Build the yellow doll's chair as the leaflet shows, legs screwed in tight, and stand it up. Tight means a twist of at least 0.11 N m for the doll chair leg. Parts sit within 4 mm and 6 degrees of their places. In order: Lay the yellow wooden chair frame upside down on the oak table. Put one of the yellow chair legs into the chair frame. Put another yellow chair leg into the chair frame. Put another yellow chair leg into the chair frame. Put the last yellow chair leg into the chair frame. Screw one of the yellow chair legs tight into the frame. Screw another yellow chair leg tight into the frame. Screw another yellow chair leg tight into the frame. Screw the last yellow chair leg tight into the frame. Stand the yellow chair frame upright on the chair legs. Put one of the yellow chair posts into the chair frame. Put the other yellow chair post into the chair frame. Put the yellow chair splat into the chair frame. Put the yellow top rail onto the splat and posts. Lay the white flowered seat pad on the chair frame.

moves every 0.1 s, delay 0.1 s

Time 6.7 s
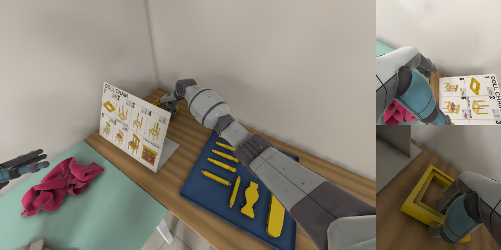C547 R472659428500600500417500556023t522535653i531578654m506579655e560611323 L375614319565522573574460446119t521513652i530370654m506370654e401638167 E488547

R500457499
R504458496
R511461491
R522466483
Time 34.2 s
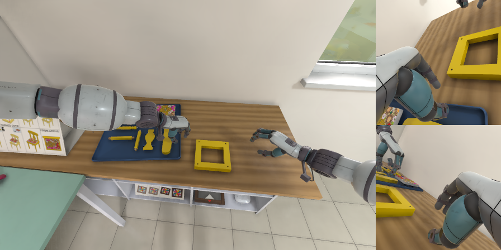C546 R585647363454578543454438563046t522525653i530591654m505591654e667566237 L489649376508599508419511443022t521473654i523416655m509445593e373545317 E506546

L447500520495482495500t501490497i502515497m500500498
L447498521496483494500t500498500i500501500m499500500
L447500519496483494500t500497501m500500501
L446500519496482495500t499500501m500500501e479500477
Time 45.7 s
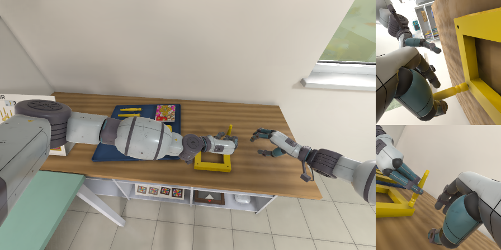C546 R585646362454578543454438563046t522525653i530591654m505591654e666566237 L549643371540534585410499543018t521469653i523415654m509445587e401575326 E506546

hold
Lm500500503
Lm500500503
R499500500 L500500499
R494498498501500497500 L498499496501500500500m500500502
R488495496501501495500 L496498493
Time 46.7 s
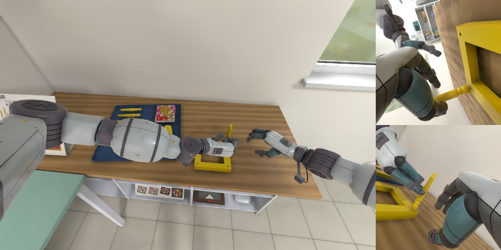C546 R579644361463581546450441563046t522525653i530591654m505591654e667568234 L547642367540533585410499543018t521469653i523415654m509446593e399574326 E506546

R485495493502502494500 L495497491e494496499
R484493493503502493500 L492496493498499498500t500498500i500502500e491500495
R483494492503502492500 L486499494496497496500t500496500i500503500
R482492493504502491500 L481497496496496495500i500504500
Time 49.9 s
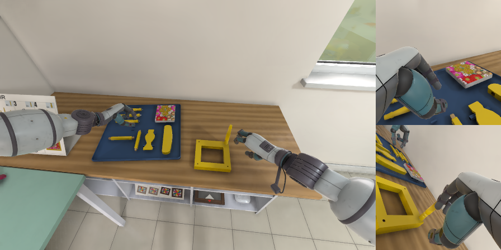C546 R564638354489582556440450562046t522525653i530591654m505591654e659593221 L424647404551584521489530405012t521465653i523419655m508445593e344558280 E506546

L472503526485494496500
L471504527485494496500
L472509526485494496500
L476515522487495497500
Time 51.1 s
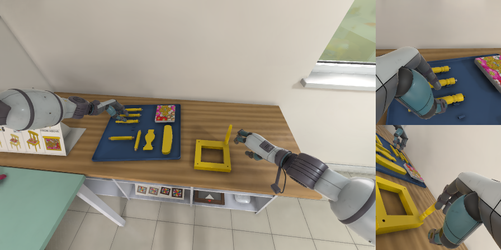C546 R564638354489582556440450562046t522525653i530591654m505591654e658593221 L407655418557582502504500400012t521465653i523419655m508445593e356548300 E506546

L500502500
L500505500
L499510500499500500500
L499514500
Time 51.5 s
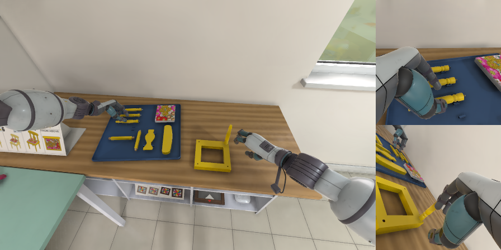C546 R564638354489582556440450562046t522525653i530591654m505591654e659593221 L407656419557582502504500400012t521465653i523419655m508445593e356549300 E506546

L500516500
L500515500
L500511500
L500507500499500499500
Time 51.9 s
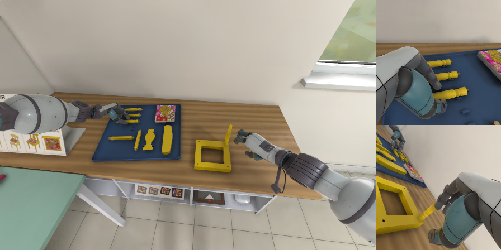C546 R564638354489582556440450562046t522525653i530591654m505591654e659593221 L406662418557582501503499400012t521465653i523419655m508445593e358553301 E506546

hold
L501503500500500500500
L501503500
Lt499498500i500503500
Lt499496500i500505500
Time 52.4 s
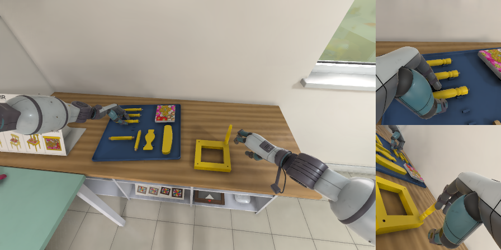C546 R564638354489582556440450562046t522525653i530591654m505591654e659593221 L406663419558581500503498400012t523465653i523420655m508445593e359554302 E506546

hold
Lt499495500i501505500
Lt499495500i501505500
Lt499494500i501505500
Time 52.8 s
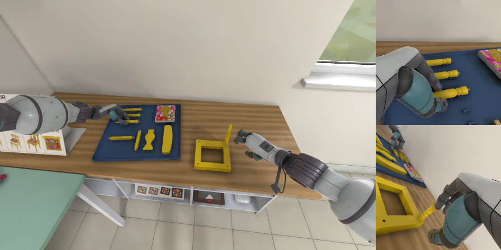C546 R564638354489582556440450562046t522525653i530591654m505591654e658593221 L406663419558581500503498400008t523463654i524425655m508445593e359554302 E506546

Lt499493499i499500500
Lt499495498i500502499
Lt499492497i501506498m501500498
Lt499489497i501510497m501501496
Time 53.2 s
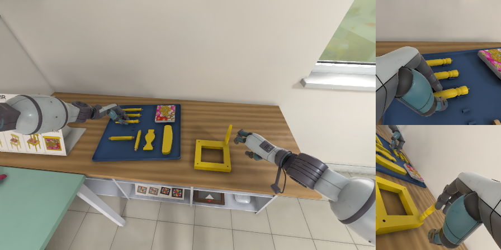C546 R564638354489582556440450562046t522525653i530591654m505591654e658593221 L406663419558581500503498400006t523463654i524426655m508445593e359554302 E506546

Lt499488497i501509497
Lm500500496
Lm500500496
Li501507498m500500496
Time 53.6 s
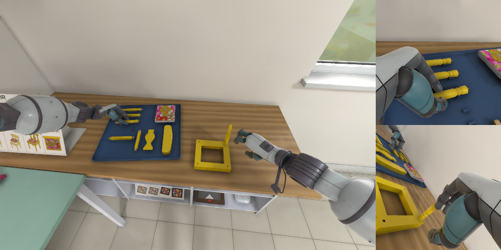C546 R564638354489582556440450562046t522525653i530591654m505591654e658593221 L406663419558581500503498400005t523463654i524429654m509446588e359554302 E506546

Lm500500496
L501500501
L500494500m500500496
L501485500501501501500
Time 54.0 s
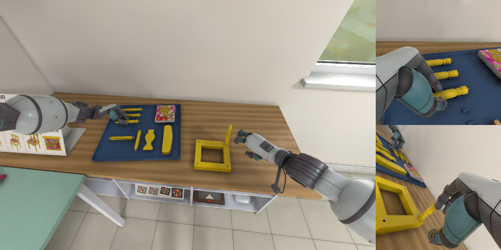C546 R564638354489582556440450562046t522525653i530591654m505591654e659593221 L406662418558581500503498400004t522461653i524428655m509446584e359554301 E506546

L502475498502501501500t501492498i501506498m500500497
L510473494504503502500t502495499i501503499m500499499
L520477487507508503500m500499501
L533484481511512505500
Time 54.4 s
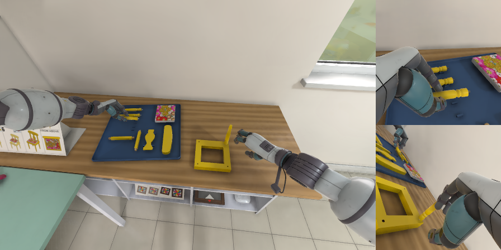C546 R564638354489582556440450562046t522525653i530591654m505591654e659593221 L409653417556583502500502400005t521461653i524427655m509445580e356548299 E506546

L543490475515516506500t501494499i500505499m500500502
L548492472517518506500i500506498
L548493471517518506500i500505499
L549492471518518506500t502494498i501506498
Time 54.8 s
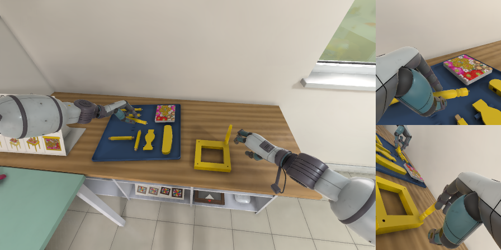C546 R564638354489582556440450562046t522525653i530591654m505591654e659593221 L427648407549587508476523406005t521461654i524427655m509445582e350550292 E506546

L549493471518518507500t502492498i501507498m500500499
L549493471517518507500t502492498i501508498m500499498
L550493472517518506500t501491498i501508498m500499497
L549494471517518506500t502490497i502509497
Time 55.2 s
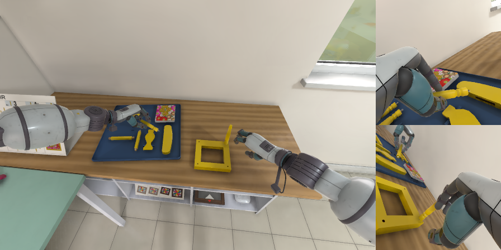C546 R564638354489582556440450562046t522525653i530591654m505591654e659593221 L447645395542588519450541424005t522461653i524427655m509444581e348557287 E506546

L549495470517518506500m500500498
L549493471517518506500
L549494470517518507500i501509497
L549494471517518507500
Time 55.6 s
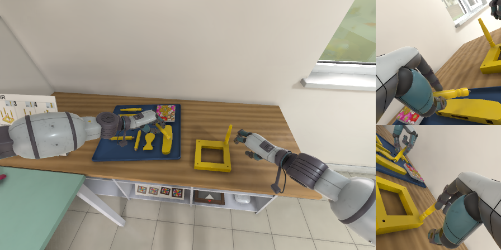C546 R564638354489582556440450562046t522525653i530591654m505591654e659593221 L467643383540586531429551452004t522460653i525427655m509444579e349565285 E506546

L549494471517518507500t502492498i501508498
L549494471517519507500t502491498
L548493471517519507500i501508498
L548495471517518507500i501509497
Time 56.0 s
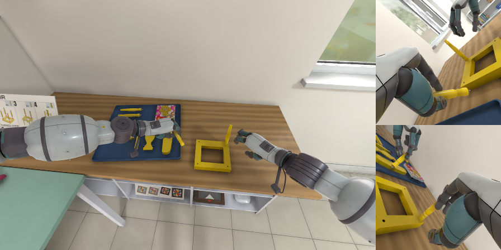C546 R564638354489582556440450562046t522525653i530591654m505591654e659593221 L488640372540581542414550486004t522461653i525427655m509444579e353568290 E506546

L548494472517518507500t502490498
L548494471517518507500t502492498i501508497
L548494471517518507500i501507498
L548494472517518507500t501493498i500506498
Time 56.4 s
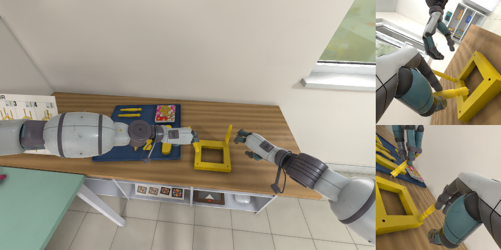C546 R564638354489582556440450562046t522525653i530591654m505591654e659593221 L508637360545573551411540521005t523461653i524427655m509444579e362565302 E506546

L548494472517518508500t501492498i501507498e543461546
L548494472517518508500i501508498e551451549
L548493472517518508500t501490498i501509498e560446548
L545497473515517508500i501510497e564449542
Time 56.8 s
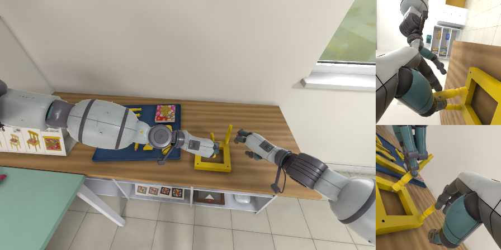C546 R564638354489582556440450562046t522525653i530591654m505591654e659593221 L529634349552564557417521552005t523461653i524427655m509444579e379551320 E506546

L540498476514516508500
L531504481511512506500
L519513488507507504500
L508516494503504502500t502491498i501507498
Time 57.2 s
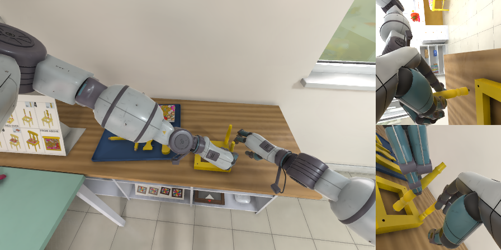C546 R563638354489582556440450562046t522525653i530591654m505591654e658593221 L544635340557558558428502570004t522461654i524428655m509444579e403533334 E506546

L502512498t502494498i501504498
L499508500500500500500t501495499i500504499m500500502
Lm500501503
Lm500501504
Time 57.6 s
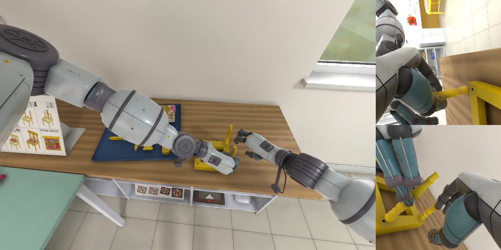C546 R564638354489582556440450562046t522525653i530591654m505591654e659593221 L546639339558558557430500571005t523461654i524426655m509444580e408535336 E506546

hold
hold
L499502501500500501500
L498503501500500502500
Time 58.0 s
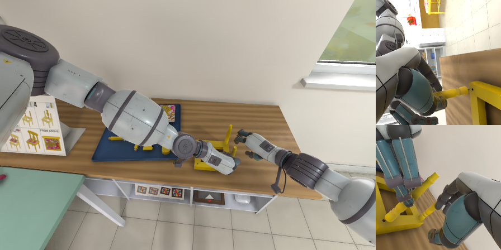C546 R564638354489582556440450562046t522525653i530591654m505591654e659593221 L546640339558558557430500571005t523461654i524427655m509445583e408536336 E506546

L498503500
hold
L500502500
R500500500 L500502500
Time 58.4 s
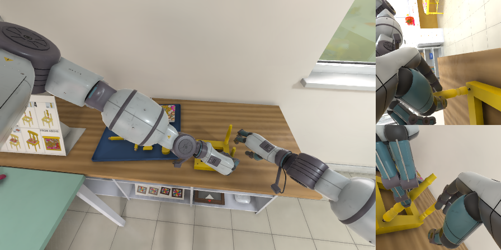C546 R564638354489582556440450562046t522525653i530591654m505591654e659593221 L545641339557559557430499571005t523461654i524427655m509445583e409534336 E506546

L500503500
L500502500
hold
L500501500
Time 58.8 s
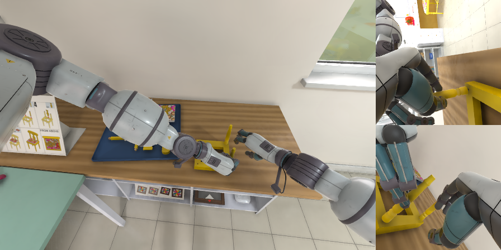C546 R564638354489582556440450562046t522525653i530591654m505591654e659593221 L545642339557559557430499571005t523461654i524427655m509445583e409535336 E506546

hold
hold
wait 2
L500501500t500497499i501504499m500500501
Lt500499500i500501500m500500501
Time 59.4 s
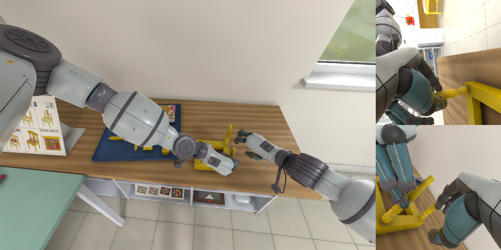C546 R564638354489582556440450562046t522525653i530591654m505591654e659593221 L545642339557559557430499571005t523461654i524427655m509445583e409536336 E506546

Lt500501500i500499500m500500499
L500500501501500500500m500500499
Lt500501500i500499500
Lt500501500i500499500
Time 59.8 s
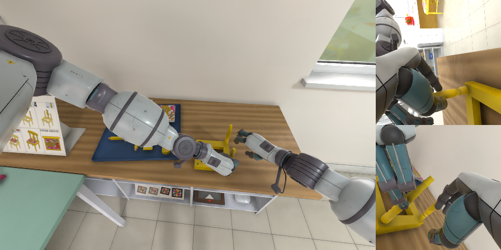C546 R564638354489582556440450562046t522525653i530591654m505591654e659593221 L545642339557558558430499571006t523462654i524425655m509445583e409536336 E506546

Lt500503500i499497500
Lt500506500i499492499m500500503
Lt499507499i499490499
Lt499504499i499493499
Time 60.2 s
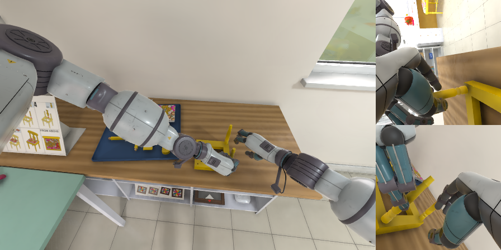C546 R564638354489582556440450562046t522525653i530591654m505591654e659593221 L545642339557558558430498571013t523466654i523420655m509445584e410536336 E506546

Lm500500503
hold
Lm500500503
Lt499500500m500500503
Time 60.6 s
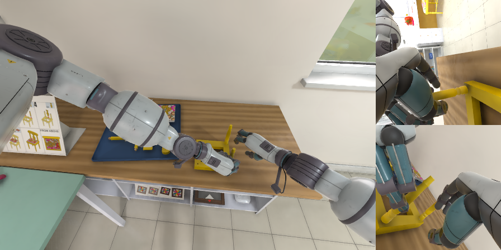C546 R564638354489582556440450562046t522525653i530591654m505591654e659593221 L545642339557558558430498571018t522469653i523415654m509445588e410536336 E506546

Li500501500
Lm499500503
Lm499500503
L500499499
L497497497
L494495495501500499500e495493498
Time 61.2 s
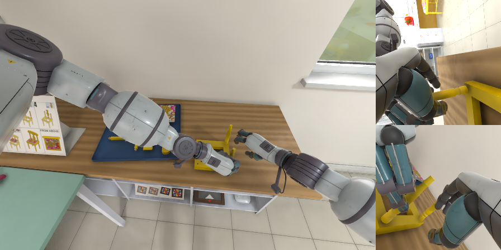C546 R564638354489582556440450562046t522525653i530591654m505591654e659593221 L545642339557558558430498571018t521469653i523415654m508446592e410535336 E506546

L488491490e492487497
L482488488500498499500t500499500e485486494
L474490496497494499500t500496500i500503500e470497488
L468494508494489498500
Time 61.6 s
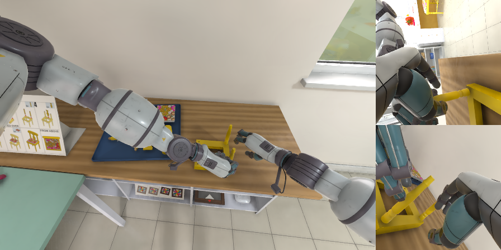C546 R564638354489582556440450562046t522525653i530591654m505591654e658593221 L540639336557557559429499570018t521469653i523415654m508446592e406531335 E506546

L462503519490484496500t500501500i500501500
L459506527489481495500t500498500i500502500m500500499
L457508531489480495500t500500501i500500501m500500501e455518475
L458507532489480495500t501500500i500500501e462513476
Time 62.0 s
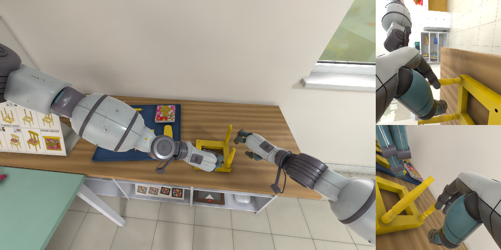C546 R564639354489582556440450562046t522525653i530591654m505591654e659593221 L525639343547562563416510553015t521467653i523417654m508446592e388537327 E506546

L458507532488479495500t501496499i501505499m500500499e465512476
L458507532488479495500t500499500i500502500m501500500e465516473
L457509531489479496500i500501500e468515474
L457507532489479495500m500500501e475508478
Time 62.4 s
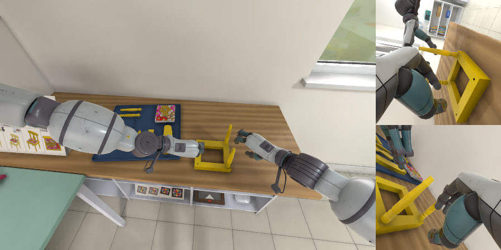C546 R564638354489582556440450562046t522525653i530591654m505591654e658593221 L506642356532571563405523523010t522464653i524421655m508446592e372542316 E506546

L457508533489479495500
L458508533489479495500
L458507533489479496500
L457506533488479495500e490494490
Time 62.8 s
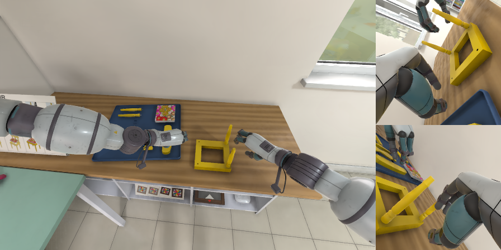C546 R564638354489582556440450562046t522525653i530591654m505591654e659593221 L488646369519579558405531489012t521465653i523420655m509446593e363545307 E506546

L457504534487480493500e489495489
L456503535487481491500e488499487
L456502535485482489500
L455499537485482487500
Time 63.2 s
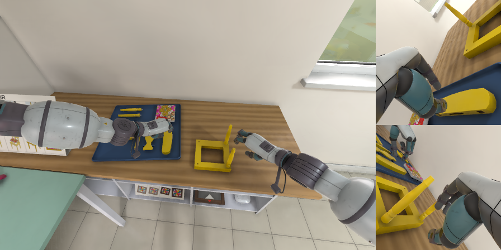C546 R564638354489582556440450562046t522525653i530591654m505591654e658593221 L469648383513588546417535457012t521465653i523420655m509446593e358544302 E506546

L456499537485483486500
L455500536485483486500
L455500536484483487500
L455500536484483487500
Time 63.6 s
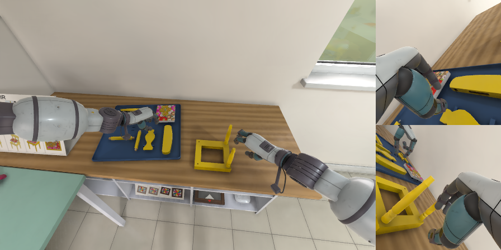C546 R564638354489582556440450562046t522525653i530591654m505591654e659593221 L451649397521593529438536430012t521465653i523420655m509446593e354546298 E506546

L456500537485482487500
L455501536485482486500
L455500537485482486500
L454501536484483487500e515492517
